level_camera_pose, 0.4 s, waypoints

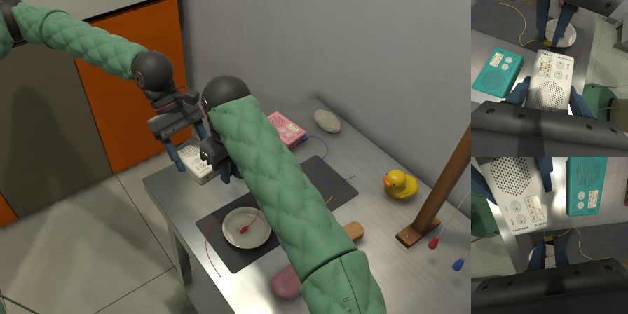R -11 681 567, 2 100 1, 75 -3 66, 17. L -91 693 626, 40 79 -46, -75 -1 -67, 70. Camera 773, 0 74 67, 100 0 0
R497670392502600501575497566017 L477673407540579454425499433070

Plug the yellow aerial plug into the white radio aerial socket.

R497670392502600501575497566000 L477673407541579454425499433060
